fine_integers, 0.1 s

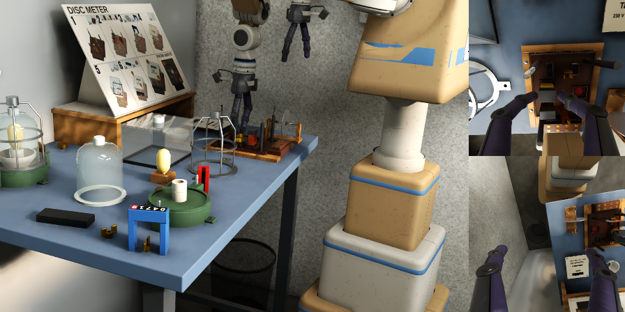R 384 -142 235, 0 0 -100, 0 100 0, 126, tips 0 -74 146, 0 74 147. L 389 141 66, 1 0 -100, 21 -98 0, 30, tips 0 24 145, 0 -23 146. Base. Camera -308 1256 413, 51 -80 -31, -83 -55 5
38396,-14178,23517,-3,-31393,11,12610,0,-7439,14612,0,7364,14674,38859,14137,6556,-31244,-3269,-159,3046,0,2446,14534,0,-2260,14604,0,0,0

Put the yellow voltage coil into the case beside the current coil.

38394,-14164,23524,-2,-31397,23,12610,0,-7436,14613,0,7360,14675,38858,14141,6555,-31246,-3272,-159,3627,0,2646,14534,0,-2649,14611,1,-4,-1
